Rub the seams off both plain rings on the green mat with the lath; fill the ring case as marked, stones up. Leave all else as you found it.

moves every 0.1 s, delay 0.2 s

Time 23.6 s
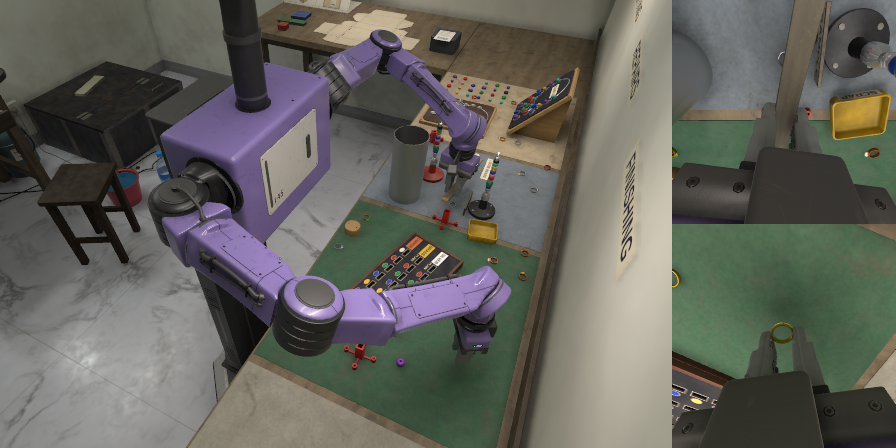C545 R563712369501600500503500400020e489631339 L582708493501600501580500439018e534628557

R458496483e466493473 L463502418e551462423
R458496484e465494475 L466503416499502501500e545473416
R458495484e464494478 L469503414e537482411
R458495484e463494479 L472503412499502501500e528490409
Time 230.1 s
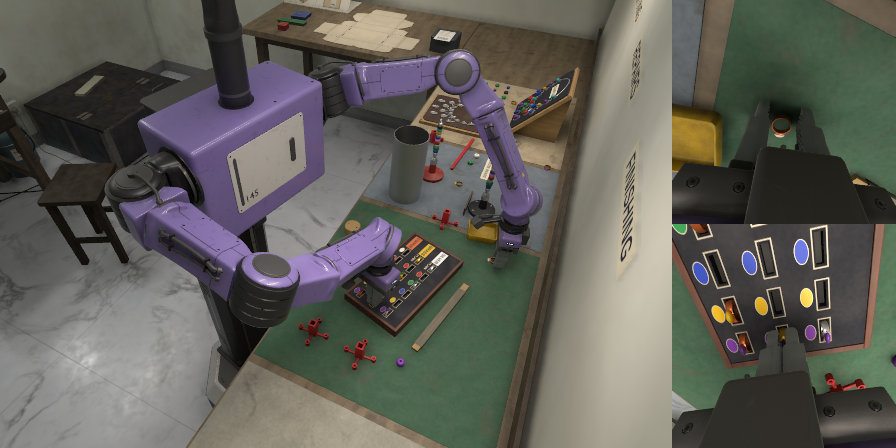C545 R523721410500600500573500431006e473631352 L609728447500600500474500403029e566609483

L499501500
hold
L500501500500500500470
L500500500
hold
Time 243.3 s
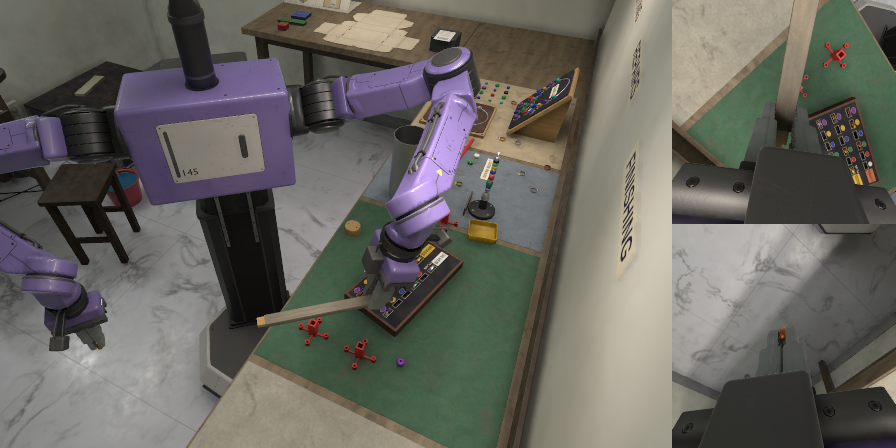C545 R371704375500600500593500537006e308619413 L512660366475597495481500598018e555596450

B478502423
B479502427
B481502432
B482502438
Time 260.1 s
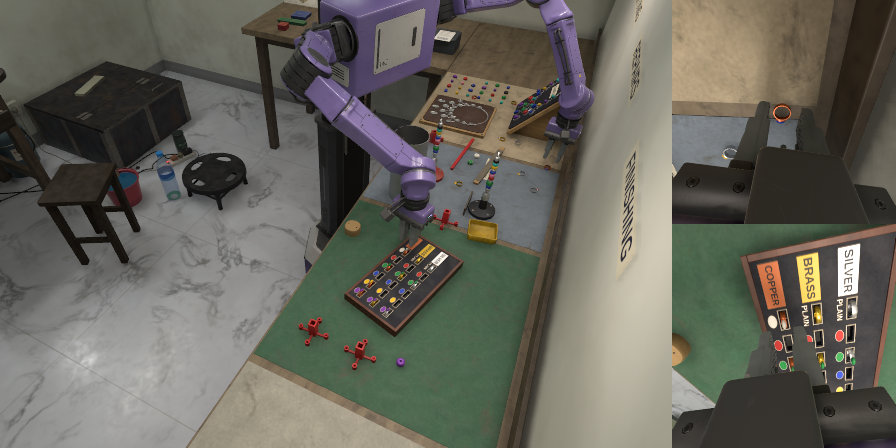C545 R547711451500600500573500432021e484609482 L678721553500600500582500443029e650605603

L500518500
L501518500
R500500500 L500515500
L500509500
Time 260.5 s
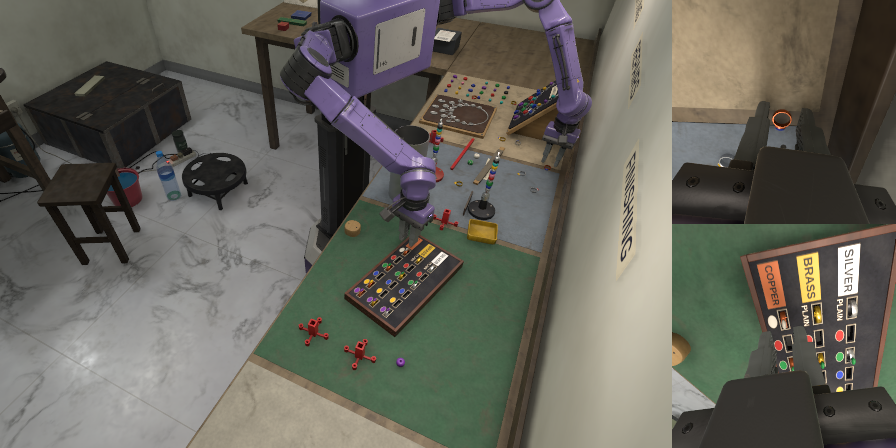C545 R547711451501600500573500432021e484609482 L678725553500600500582500443029e649607601

hold
hold
hold
L500500500500499500470
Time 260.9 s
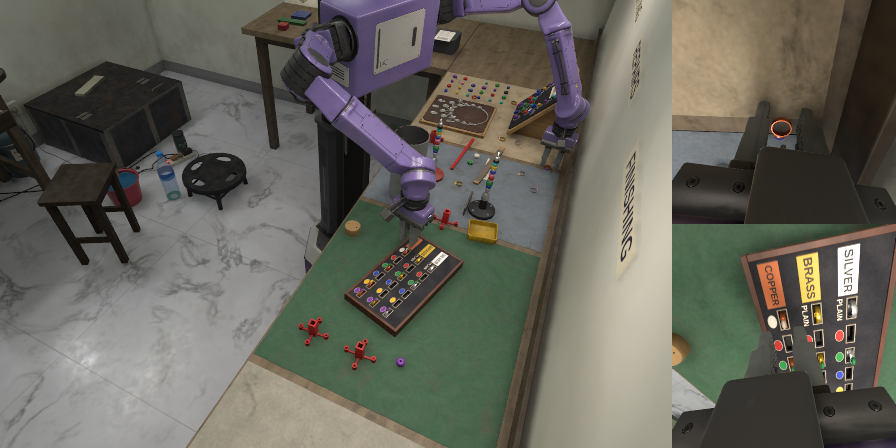C545 R547711451501600500573500432021e484609482 L678728553500600500582500443029e650610600

hold
hold
hold
hold
hold
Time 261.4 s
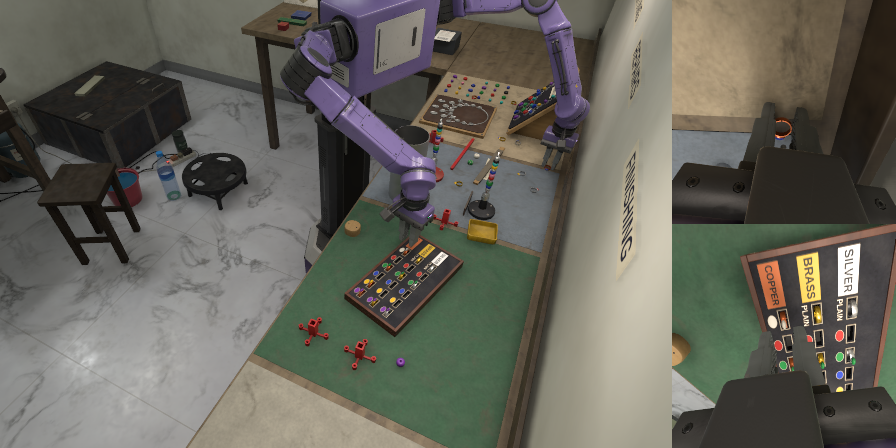C545 R547711451500600500573500432021e484609482 L678728553500600500582500443019e650610600

R502499502500499500500 L500497500
R505498505501496499500 L499493500
R514496514503490495500 L500482500
R523493523505483492500 L499472500e499480510
R533489534507474487500 L494465497499501501500
R541487542508468484500e495513498 L485463492497502503500
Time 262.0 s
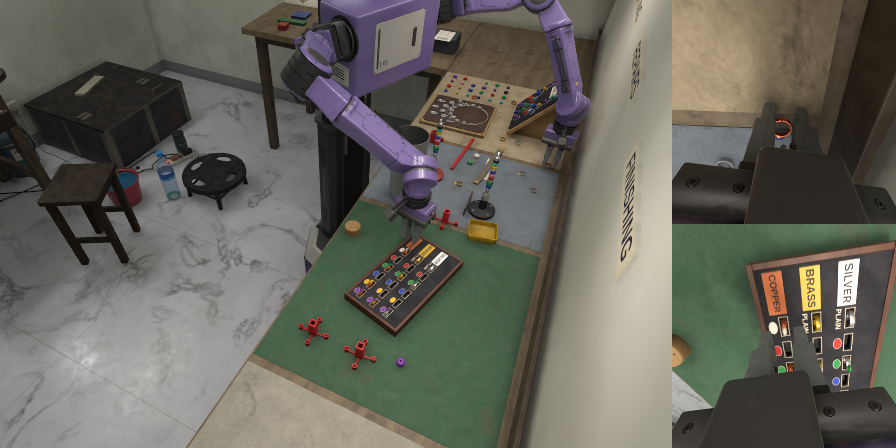C545 R549710454503600502577499437021e484609482 L678725552500600500582500443019e649609600

R545485546508465481500 L469469482494504507500
R547484548506464479500 L452476471491506511500
R548484548505464477500 L436483461487507515500e503498510
R549483549503464476500 L427485454484508517500e506506509
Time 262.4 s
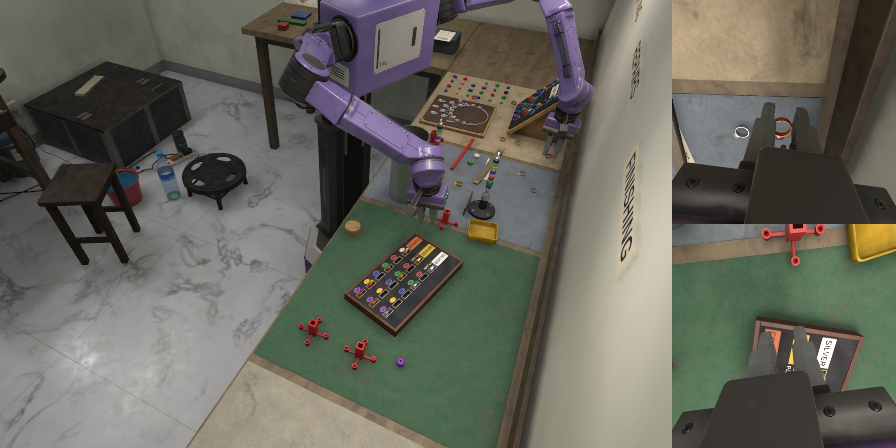C545 R563706467518597514594488467021e482612481 L672714549496600496581501441019e649601605

R549483549501465474500 L421486451482509519500e507512507
R549482550500466473500 L419486450481509519500e507517503
R548482549499468471500 L418486450481509518500e506521498
R547482548498469471500 L419485450480508518500e506525496
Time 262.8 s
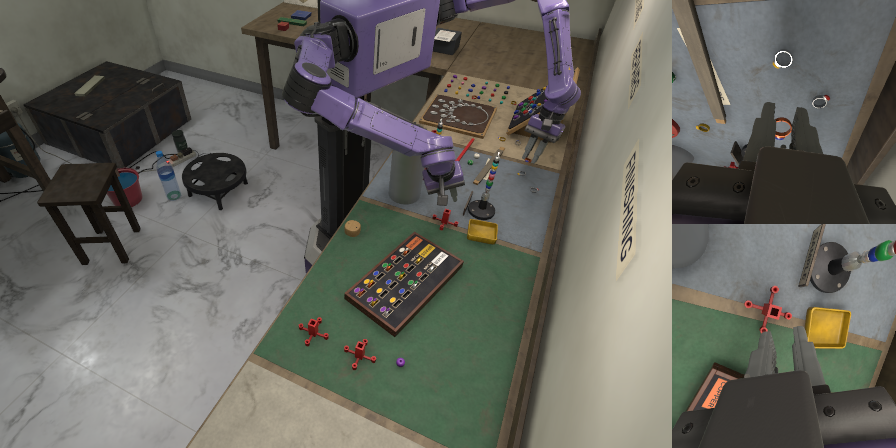C545 R579700483535589528592462505021e484617480 L648709534476595480574504433019e650601607

R543484543497473472500 L421485452480507517500e505528493
R538487538496478475500 L426485455481506516500e504531491
R530494530497485482500 L438487463484505513500
R522501522498490488500 L453490471487504510500
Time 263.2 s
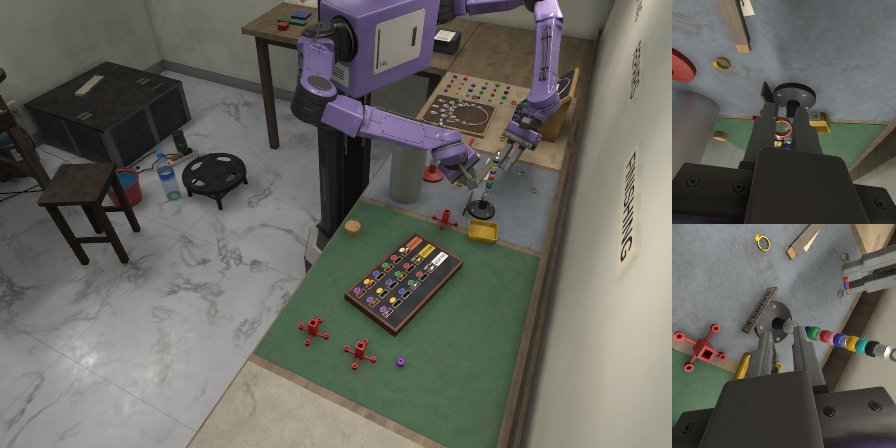C545 R594695498549577540569437535021e487624480 L622704518456582464567503426019e651607605

R517508516 L471494482
R513512512 L485498491495501504500
R510511508
R506508506 L499500499
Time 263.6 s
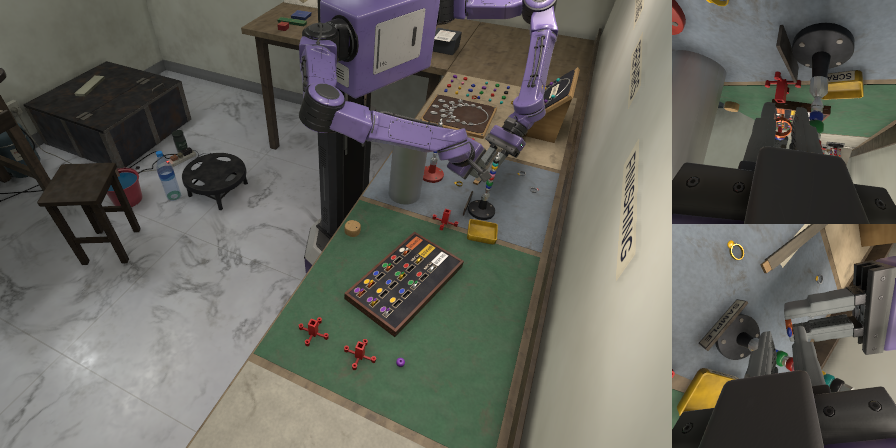C545 R602695505554571545555430544021e492629480 L607701509446572456563500423019e651615602

R503504503
R501502501
hold
R500500500500500500480
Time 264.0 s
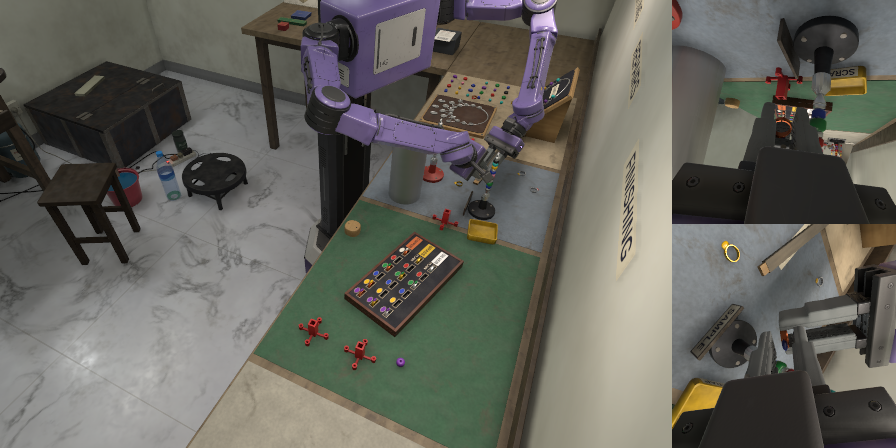C545 R604698507555571545555429544021e495631480 L606701509445570455563500422019e652617602

hold
hold
hold
hold
